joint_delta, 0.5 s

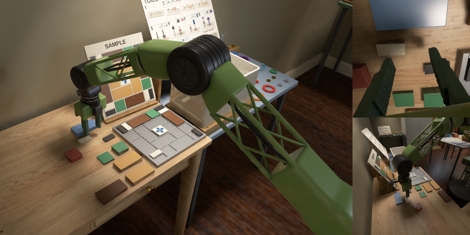R joints -5 57 65 0 58 0, 1072 90 40, -1 0 -100, 10 -100 0, 50. Torso joints 533. Base. Camera 242 667 890, 48 -63 -61, -74 -66 10

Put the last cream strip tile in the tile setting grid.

R482515483502501620500 B500500500
